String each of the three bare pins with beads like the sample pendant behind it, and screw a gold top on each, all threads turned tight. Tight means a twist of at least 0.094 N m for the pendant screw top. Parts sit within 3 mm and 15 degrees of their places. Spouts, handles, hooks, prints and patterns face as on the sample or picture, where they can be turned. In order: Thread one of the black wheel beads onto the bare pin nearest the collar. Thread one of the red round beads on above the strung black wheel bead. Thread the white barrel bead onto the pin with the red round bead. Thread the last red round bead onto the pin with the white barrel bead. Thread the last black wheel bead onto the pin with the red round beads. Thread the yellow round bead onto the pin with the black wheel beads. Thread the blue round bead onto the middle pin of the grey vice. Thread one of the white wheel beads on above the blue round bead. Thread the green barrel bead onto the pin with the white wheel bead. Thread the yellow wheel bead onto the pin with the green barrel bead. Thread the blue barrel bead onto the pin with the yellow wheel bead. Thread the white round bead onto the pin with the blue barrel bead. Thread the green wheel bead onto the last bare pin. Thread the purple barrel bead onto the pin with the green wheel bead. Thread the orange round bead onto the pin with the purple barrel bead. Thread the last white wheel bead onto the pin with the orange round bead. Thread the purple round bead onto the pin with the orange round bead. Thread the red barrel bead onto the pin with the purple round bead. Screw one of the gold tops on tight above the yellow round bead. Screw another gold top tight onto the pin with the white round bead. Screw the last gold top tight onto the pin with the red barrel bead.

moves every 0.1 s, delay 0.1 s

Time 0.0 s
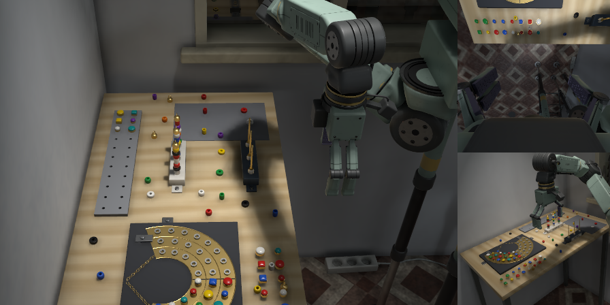C541 R546670439500600500496500600120e529639522

hold
B504501500
B512503500
B519504500
B516503500
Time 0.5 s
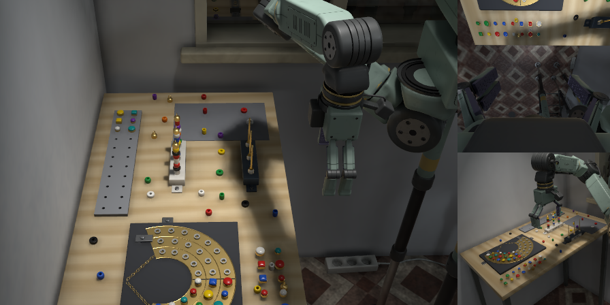C541 R543670438500600500496500600120e527639522

hold
hold
hold
hold
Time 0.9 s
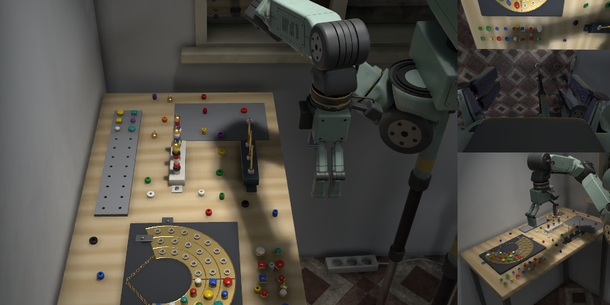C541 R540670437500600500496500600120e523639521

hold
hold
R497505504500500500460
R492513510500500500460
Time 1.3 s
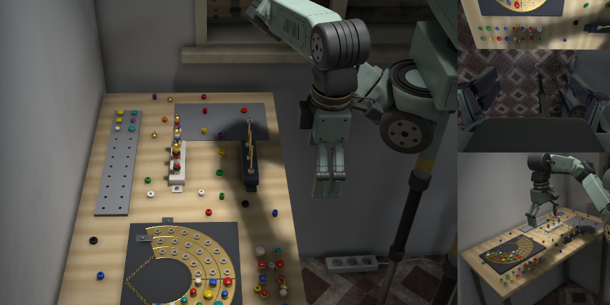C541 R540670437500600500496500600120e523639521

R486524519500500500460
R482531526500500500460
R478536530500501500460
R477537531500501500460e510524538
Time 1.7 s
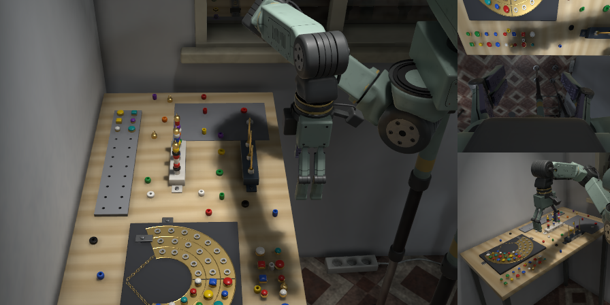C541 R534681446500600500496500600095e522646529

R477538531500500500460e518516540
R478538531500500500460e519516537
R478539531500501500460e523511536
R478539530500501501464e521514531
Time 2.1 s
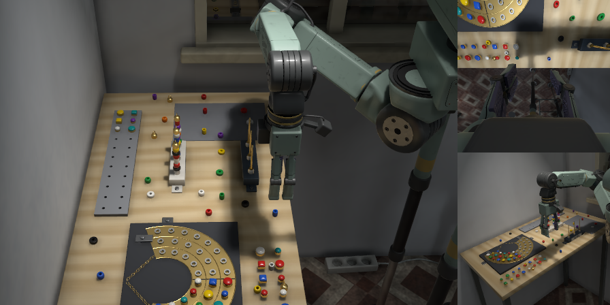C541 R525697458501600500497501600058e527656545

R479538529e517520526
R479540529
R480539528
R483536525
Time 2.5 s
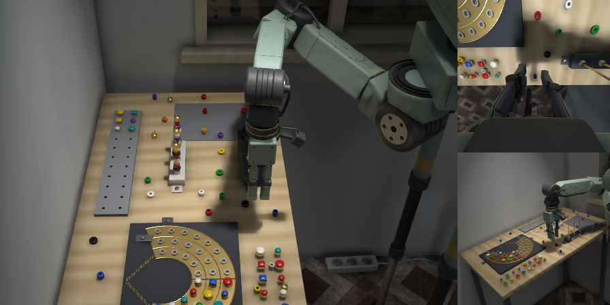C541 R516713471500600499497501600027e535664557

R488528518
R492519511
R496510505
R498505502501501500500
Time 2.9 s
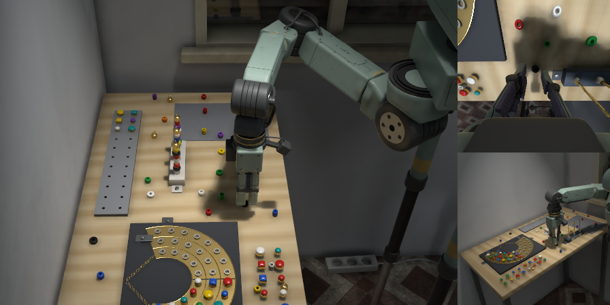C541 R511724477500600499497501600027e539673563

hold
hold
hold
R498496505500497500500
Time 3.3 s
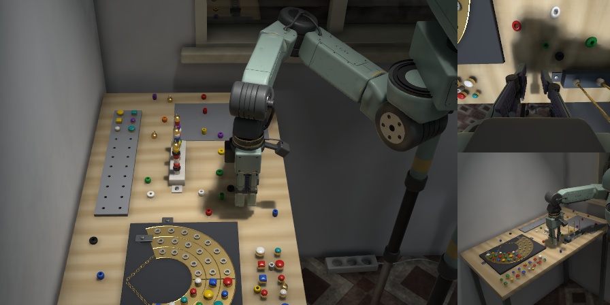C541 R511724477500600500498500600027e539673563

R495492509500493500495
R492491513499488500500
R491493514500484500500
R489497515500483500500
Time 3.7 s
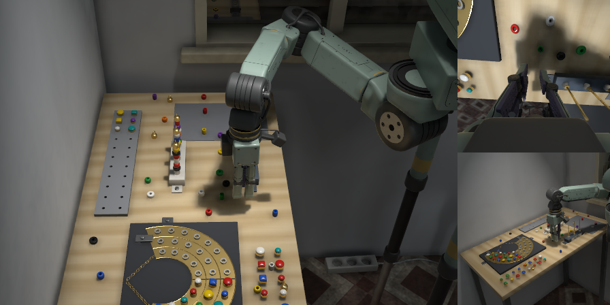C541 R509722481500600499486501599022e541673564

R489502515500483500500
R491507512500484500500
R494509509500487500500
R497508505500492500500
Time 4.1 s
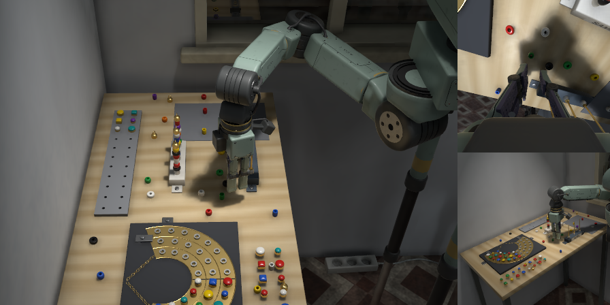C541 R505723487500600499463501593022e544677567

R499505502
hold
hold
hold
hold
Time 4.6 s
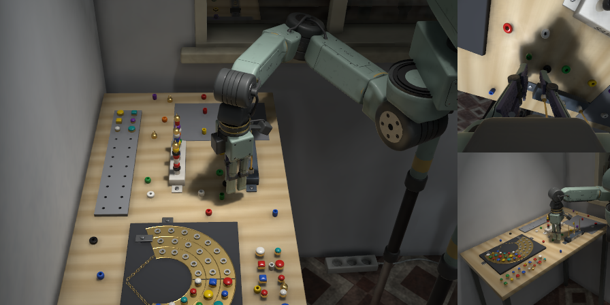C541 R504725488500600499459501591022e545678567

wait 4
R498498502501505501500
R497496504501510501500
R496495506500515500500
R496495506500518500505
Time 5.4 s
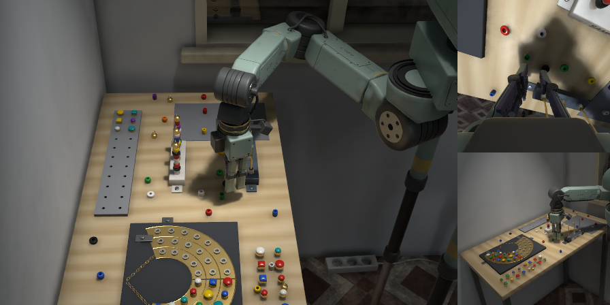C541 R503724488499600500465499594022e545677567

R496497506500520500500
R496499506500521500500
R495501507500520500500
R495502506500520500500
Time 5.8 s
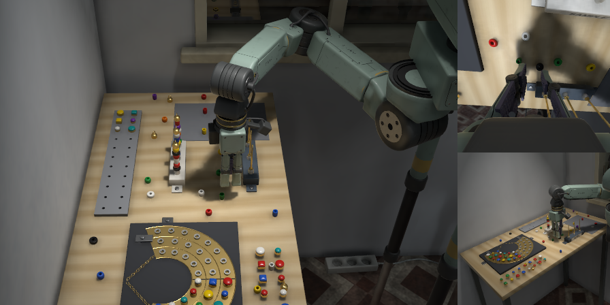C541 R502722491500600500491500600027e546675568

R497504505500520500500
R498505504500519500500
R499505503500513500500
R499503501500506500500
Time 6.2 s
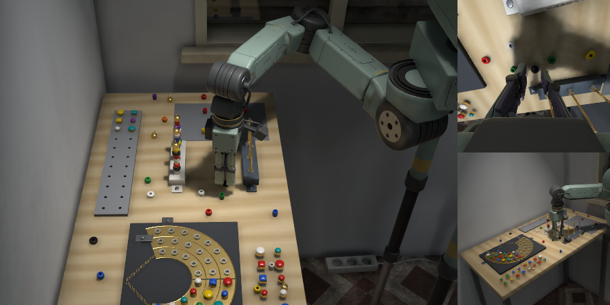C541 R500724493500600500520500598027e548674569

R500502500500502500500
hold
hold
hold
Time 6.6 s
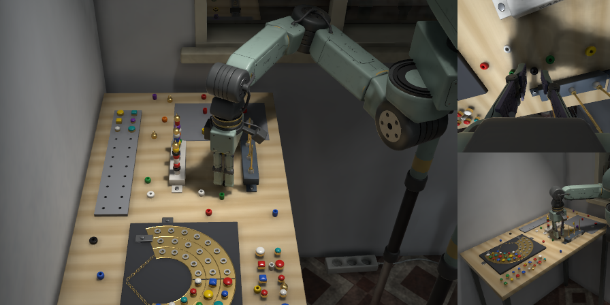C541 R500725493500600500525500597027e548674569

R500504500
R500509501499500500500
R500511501
R500510501
R500506500
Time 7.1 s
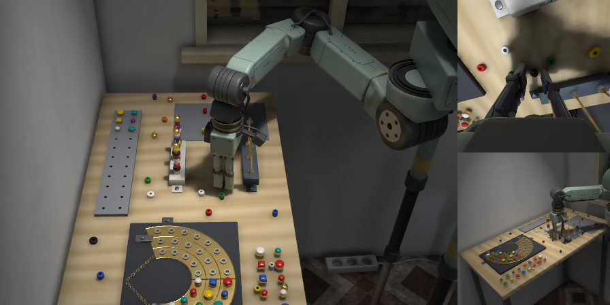C541 R500728494500600499526500597027e548676570

R500504500
hold
hold
R500500500500500500473
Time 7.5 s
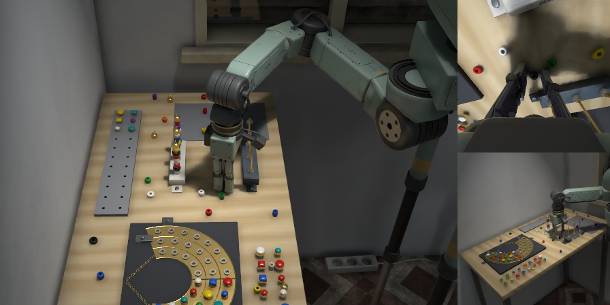C541 R500730494500600500525500597027e548677570

hold
hold
hold
hold
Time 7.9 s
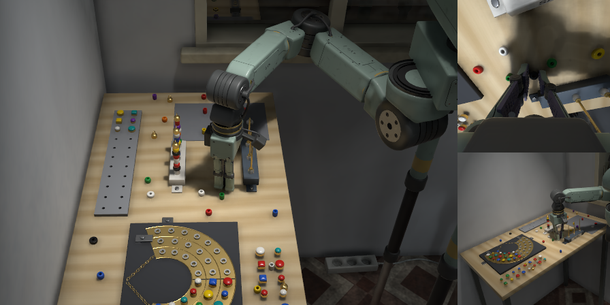C541 R500730494500600500525500597016e548677570

hold
hold
hold
R500491500500499500500
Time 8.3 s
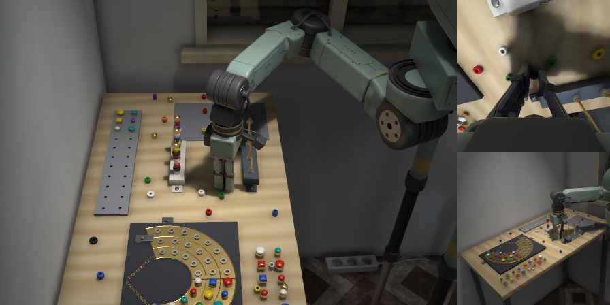C541 R500730494500600500525500597015e548677570

R501481500500497500500
R503466501500493500500
R507455504500490500500e508469499
R513449506500488500500e516461501
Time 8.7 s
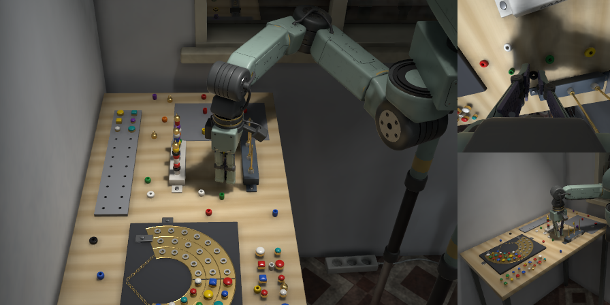C541 R501722494500600500521501598015e549674570

R519449508500487500500e519468503
R523461509500488500500e521477504
R524472509500490499500e526475505
R521487506500493499500e522484505
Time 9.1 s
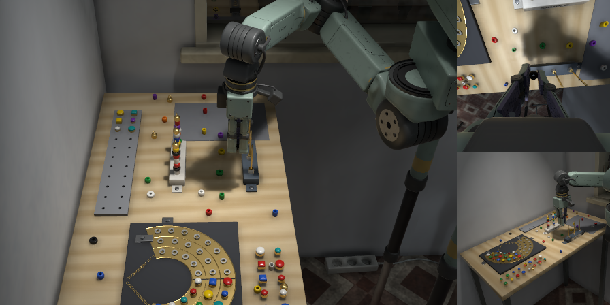C541 R508703497499600500504500600015e556661571

R514499504500495499500e513496504
R507506503
R503505502
R501502500
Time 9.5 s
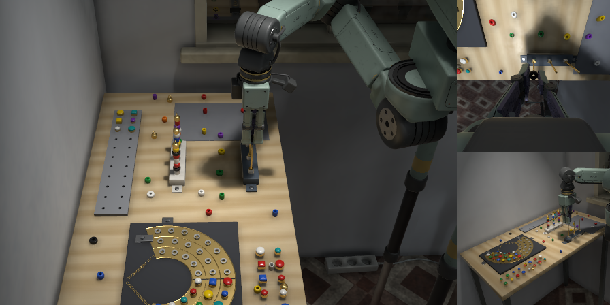C541 R514700499500600500496500600015e563657573

hold
hold
hold
R500503500
R500507499
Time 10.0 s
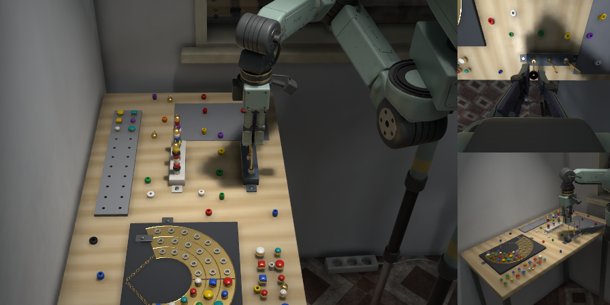C541 R514701499500600500496500600015e563657573

R500509499
R500509500
R500515500500500501500
R500523500
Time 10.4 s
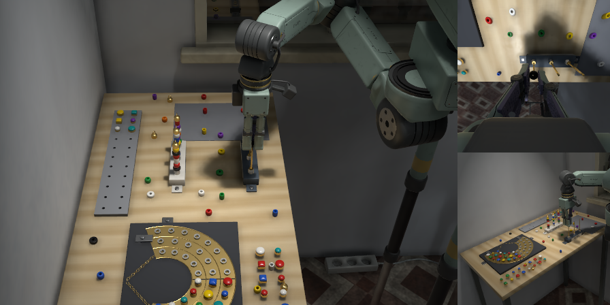C541 R514704499500600500496500600015e563659573

R500533500
R500535500
R500529500
R500518500
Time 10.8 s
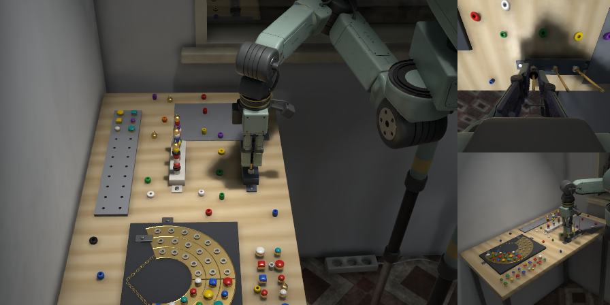C541 R514718499500600500496500600015e563665575

R500508500
R500502500
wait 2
R500499500500500500512
R499498500
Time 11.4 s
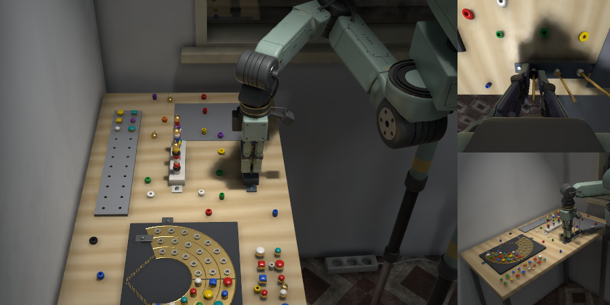C541 R514721499499600500496500600015e562667575

R495493499
R490487498
R481485490
R474489480
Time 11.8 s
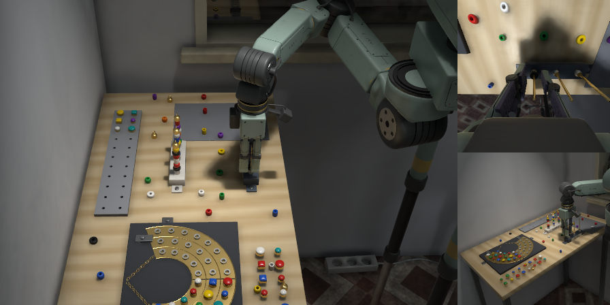C541 R512718498499600500496500600027e561666574

R469497466500501500500
R468505457
R470512453500501500500
R472517455
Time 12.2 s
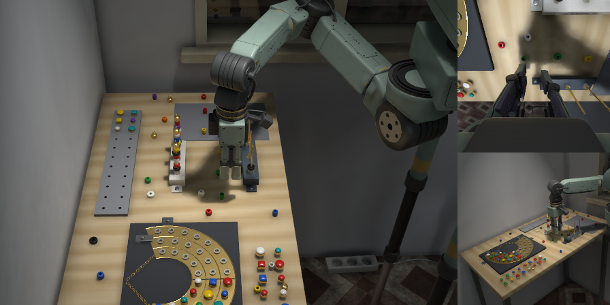C541 R501716486500600500497500600027e545662565

R479517466
R486515476
R493510488
R497505495
